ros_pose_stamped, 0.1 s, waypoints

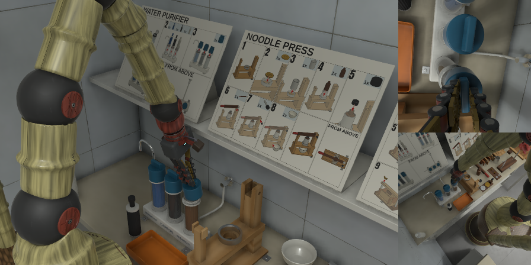R 503 172 256, 28 3 -96, 92 28 28, 12. Camera -119 -680 992, 54 69 -48, 79 -62 -1
pose: {position: {x: 0.5029, y: 0.1725, z: 0.2559}, orientation: {x: 0.593, y: 0.792, z: 0.098, w: 0.105}}
gripper: {position: 0.0123}

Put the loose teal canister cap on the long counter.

pose: {position: {x: 0.5035, y: 0.1718, z: 0.2567}, orientation: {x: 0.595, y: 0.790, z: 0.099, w: 0.107}}
gripper: {position: 0.0002}
